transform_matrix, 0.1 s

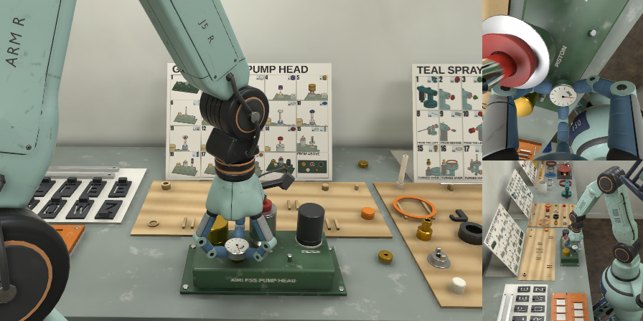R 229 -221 64, 0 -1 -100, -99 10 0, 36, tips 0 -26 132, 24 12 132, -21 14 132. Base. Camera -301 -240 501, 89 2 -45, 2 -100 0
matrix: -0.102 -0.995 0.002 0.229 -0.995 0.102 -0.006 -0.221 0.006 -0.002 -1.000 0.064; gripper: 0.036; thumb: 0.000 -0.026 0.132; index: 0.024 0.012 0.132; middle: -0.021 0.014 0.132
base: 0.000 0.000 0.000

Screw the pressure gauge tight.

matrix: -0.093 -0.996 0.002 0.230 -0.996 0.093 -0.006 -0.223 0.006 -0.002 -1.000 0.065; gripper: 0.021; thumb: 0.000 -0.019 0.129; index: 0.013 0.008 0.127; middle: -0.012 0.007 0.127
